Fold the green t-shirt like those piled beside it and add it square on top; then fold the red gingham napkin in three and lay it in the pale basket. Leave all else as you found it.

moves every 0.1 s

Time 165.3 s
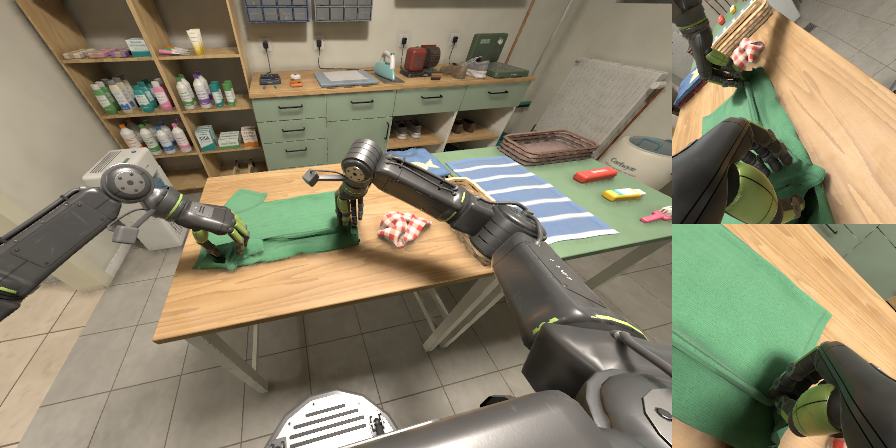C545 R510610363506596473480527594000t515550620i525554626m503555626r488548622l472549609e580576323 L440607338500600500402500480033t515477625i521429625m504429625r488429622l472427609e384571270 E488545

L501498499t500501500
Lt500502500i500498500m500498500r500498500l500498500
hold
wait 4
L500497499
L500493499500499500500
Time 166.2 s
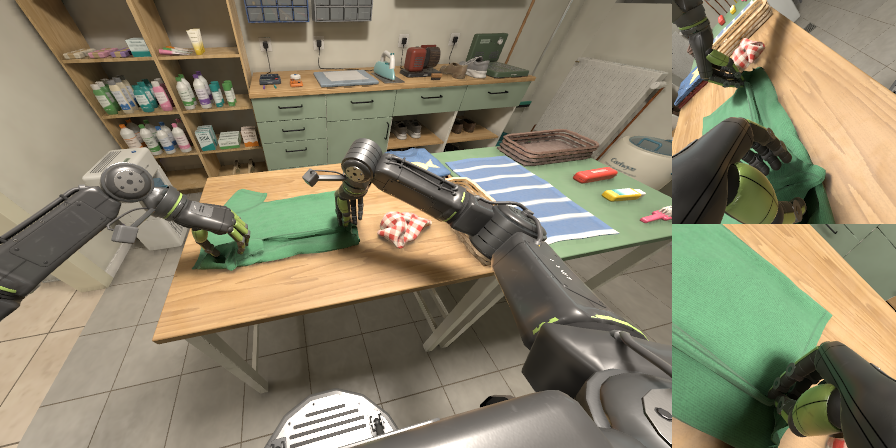C545 R510610363506596473480527594000t515550620i525554626m503555626r488548622l472549609e580576323 L440607338500600500402500480039t515480625i521426625m504426625r488426622l472423609e384571270 E488545

L500489499500498500500
L500484498500497500500
L500481497500495500500t500503500i500497500m500497500r500497500l500497500
L500483496500494500500
L499487496500492500500i500498500m500498500
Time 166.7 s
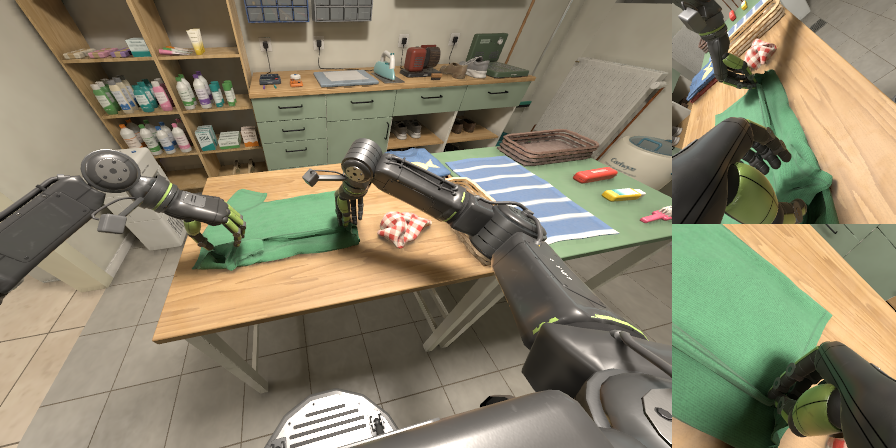C545 R510610363506596473480527594000t515550620i525554626m503555626r488548622l472549609e580576323 L440599338500600500404500472044t515482625i521424625m504423625r487423622l472421609e382568269 E488545

L500490496500490500500
L500492496500489500500
L500494495500488500500
L501494495500487500500
L501495494500485500500
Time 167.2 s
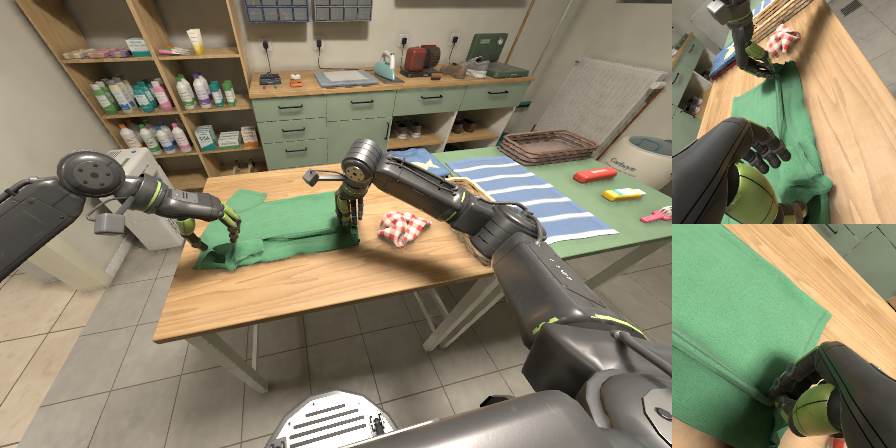C545 R510610364506596473480527594000t515550620i525554626m503555626r488548622l472549609e580576323 L439595336500600500412500452045t515483625i521423625m504423625r487423622l472421609e379566264 E488545

L501495494501484500500
L501496493501484500500
L501496493500483500500e495493491
L501496494500483500500e495494491
L501497494500483500500e496497492
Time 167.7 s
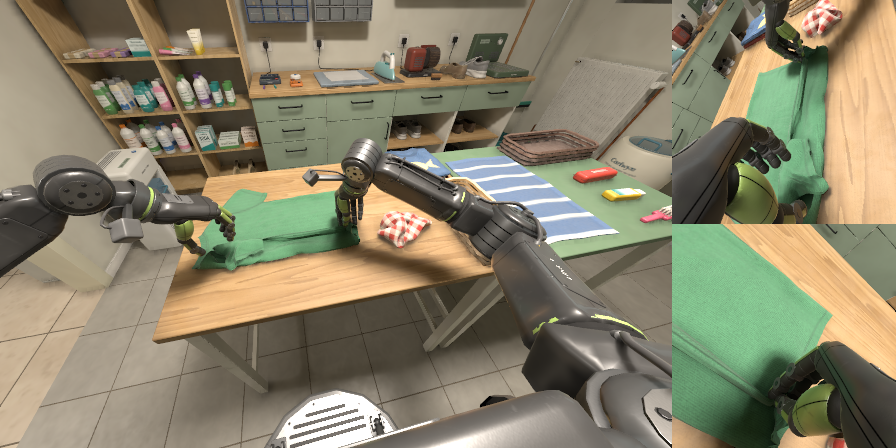C545 R510610364506596473480527594000t515550620i525554626m503555626r488548622l472549609e580576323 L439594333500600500432500427045t515483625i521423625m504423625r487423622l472421609e376564259 E488545

L502497494500482499500e497496494
L502498495500482499500
L501498496500483500500
L501498496500484500500
L501499496500484500500
